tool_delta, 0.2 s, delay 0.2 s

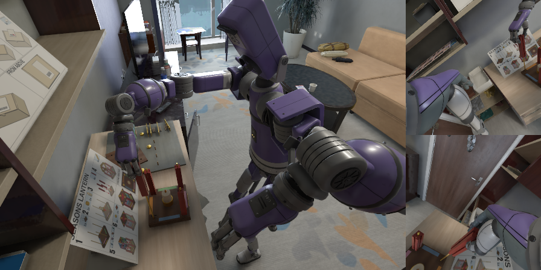R -247 548 493, 1 100 0, 15 -1 -99, 18, tips 15 29 124, 24 61 126, 6 62 125, -10 43 55. L 67 430 210, 0 100 0, 97 0 23, 96, tips 15 12 123, 21 -106 124, 4 -106 125, -13 -107 122. Base. Camera 893, -3 63 77, 100 4 0

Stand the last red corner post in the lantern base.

R500500508500500500485t504527490i497484494m499489495r500500500 L500500500
